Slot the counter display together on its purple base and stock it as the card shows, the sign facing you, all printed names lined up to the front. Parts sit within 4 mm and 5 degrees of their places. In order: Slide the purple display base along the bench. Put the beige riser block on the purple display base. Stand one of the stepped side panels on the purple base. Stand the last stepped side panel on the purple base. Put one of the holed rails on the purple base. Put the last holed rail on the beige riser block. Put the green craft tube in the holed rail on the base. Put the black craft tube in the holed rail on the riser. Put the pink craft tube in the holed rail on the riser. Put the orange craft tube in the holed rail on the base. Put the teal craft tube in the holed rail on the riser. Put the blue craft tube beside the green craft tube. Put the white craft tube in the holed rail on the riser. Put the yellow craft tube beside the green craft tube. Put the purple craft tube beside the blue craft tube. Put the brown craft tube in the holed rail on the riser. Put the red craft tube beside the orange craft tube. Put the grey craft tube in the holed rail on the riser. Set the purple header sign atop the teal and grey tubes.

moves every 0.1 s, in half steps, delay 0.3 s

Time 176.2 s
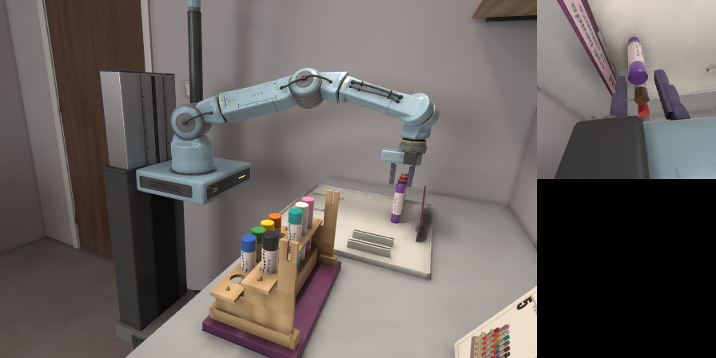C517 R604566463500600500411500546035e534501504

hold
hold
hold
R500500500500500500465
hold
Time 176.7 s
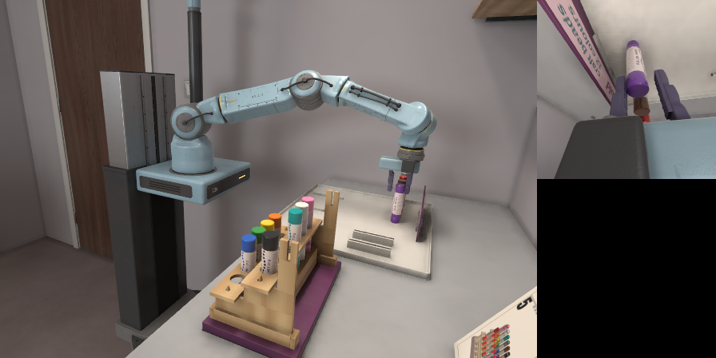C517 R603570464500600501411500546035e535502504

hold
hold
hold
hold
hold
hold
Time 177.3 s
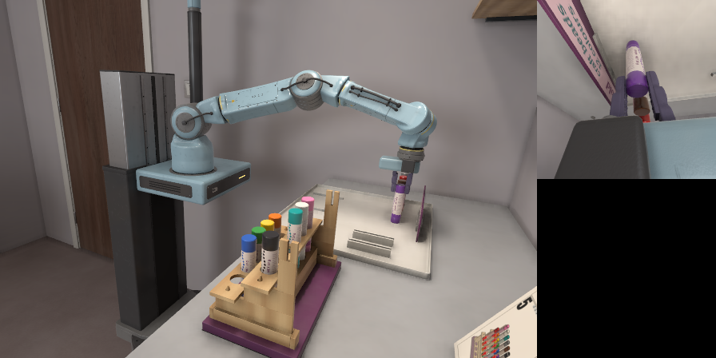C517 R603570464500600501411500546025e535502504

R500492498
R500484498
R500468500
R494456498
R465458493500496500500
R437470485500492500500
R418472482500490502500
R410470481500490502500e461418521
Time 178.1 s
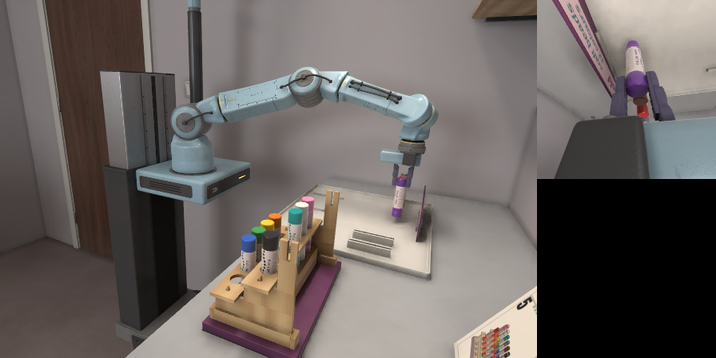C517 R603564463500600501411500546025e533499504

R402468477500488502500
R402468475500488502500
R403470469498490500500
R405470461498490500500
R412472451500488502500
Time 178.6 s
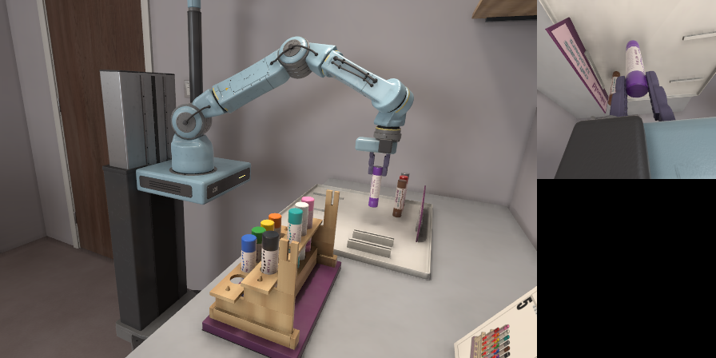C517 R581556458500600501407500537025e524476509

R417474440500488502500
R423476432500488502500
R428478427500488500500
R432480421500488500500
R432480423500488500500
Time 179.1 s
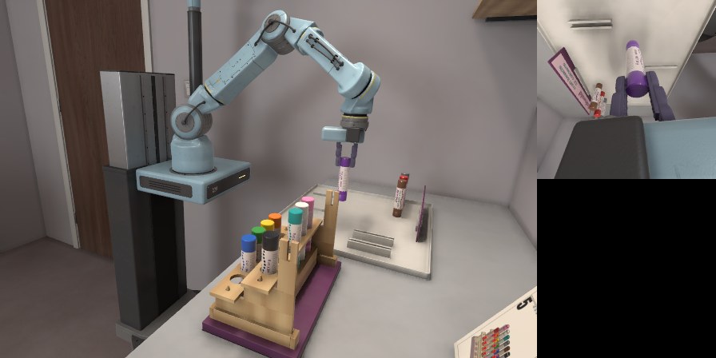C517 R555548447500600501404500527025e510461504

R434480421498488500500
R432480421498488500500
R434480421500488500500
R434480423500488500500
R432480421500490500500
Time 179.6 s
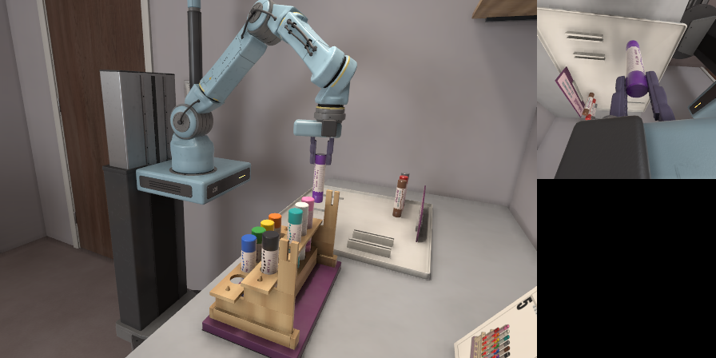C517 R536542426500600501401500515025e501457491

R432480421498490500500
R432480421498488500500
R434480423500488500500
R432480421500488500500e472524444
R432482423500488500500
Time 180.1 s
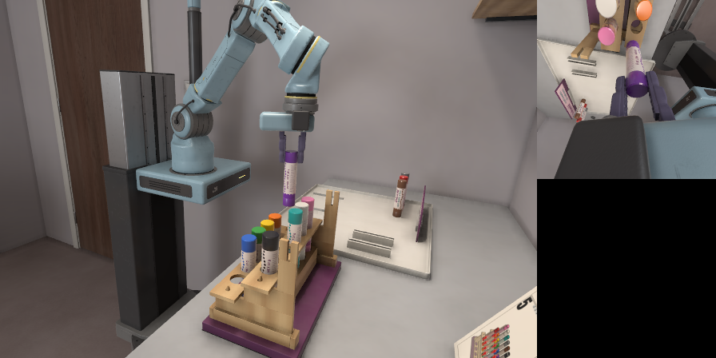C517 R517536404500600500400500504025e492458477

R434484421500488500500
R434488419498486500500
R448510420498484500500
R470540426500484500500
R495568438500486500500
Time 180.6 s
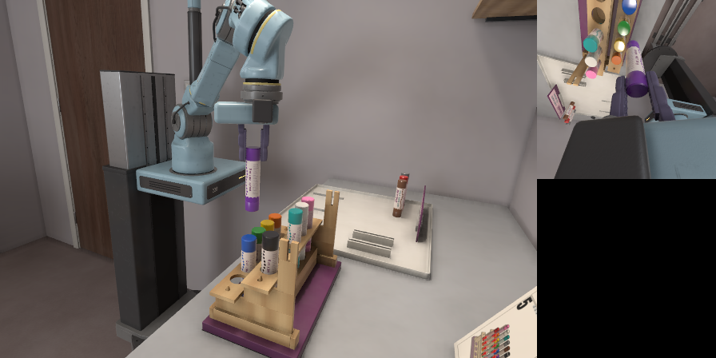C517 R498531382500600501400500492025e483465461

R519582460498488500500
R529572480498492500500
R525552490500494500500
R514530495
R506512500
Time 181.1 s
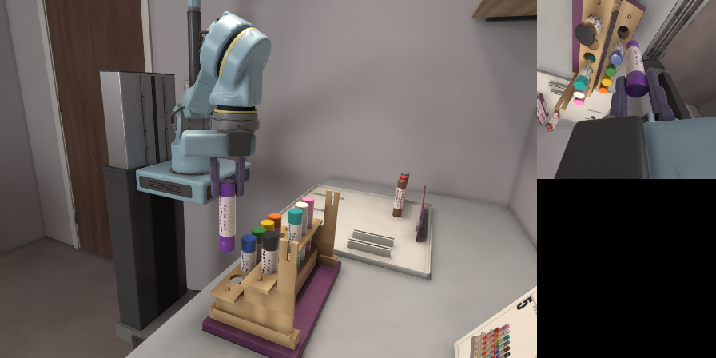C517 R492544365500600501402500478025e478482444

hold
hold
hold
hold
hold
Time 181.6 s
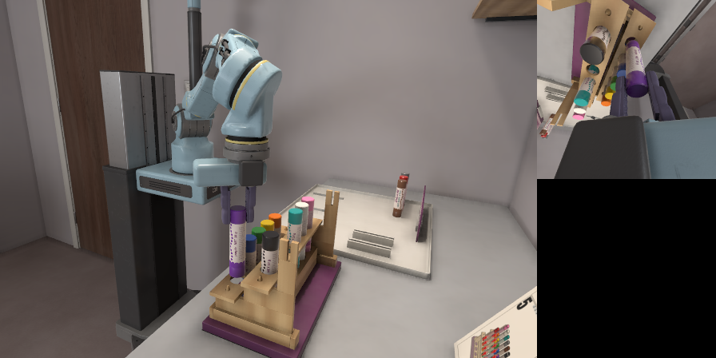C517 R496551363500600501403500475025e479487442

hold
R496500494503500488500
R491504491506500479500
R489508493507500483500
R496512496503500492500
R492510497
R488508495
R498508500498500504500
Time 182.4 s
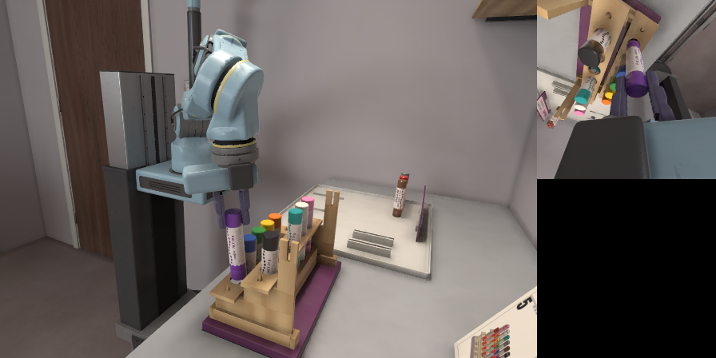C517 R494552362510599504404511476025e475488439

R510512503495500510500
R514524505493500517500
R515538507495500516500
R510546503497500510500
R504544502
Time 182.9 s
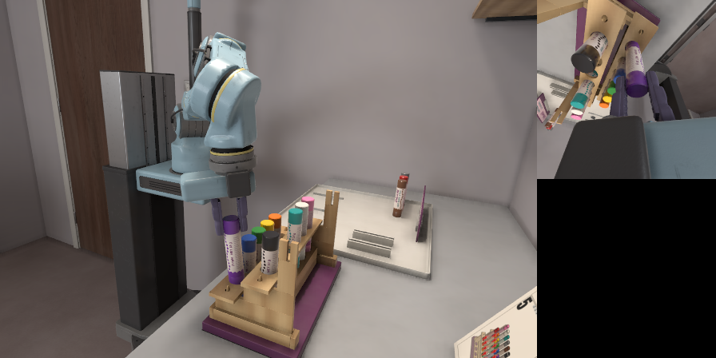C517 R494555362508600503403508475025e476489439

R500532500
R500520500
R500510500
R500506500
hold
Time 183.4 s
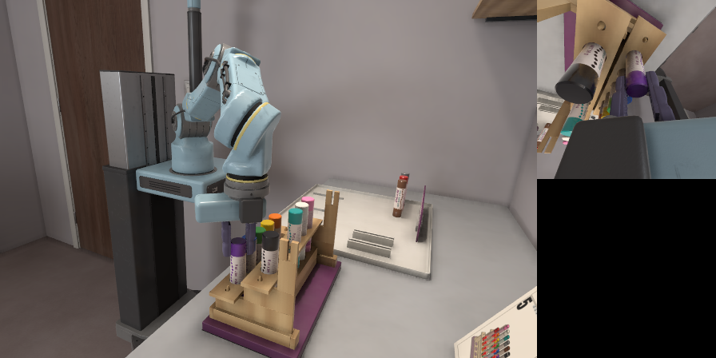C517 R496566363500600500403500475025e481493440

hold
hold
R500500500500500500514
R500500500500500500508
hold
hold
